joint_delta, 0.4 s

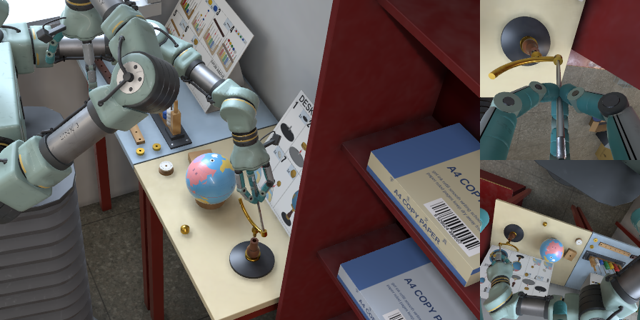R joints 128 9 -65 105 -92 132 152, 252 5 611, 0 0 -100, 0 100 0, 142, tips 0 -82 147, 71 41 147, -71 41 147. L joints 87 3 -98 62 -104 69 4, 612 -98 241, 14 -36 -92, 80 -50 32, 1, tips 0 8 146, 8 -4 146, -7 -4 147. Torso joints 497. Base. Camera 164 -1197 1533, 24 67 -70, 96 -28 7

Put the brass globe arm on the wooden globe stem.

L484507508498504484494499t500490495i487507492m513508491 B500500500
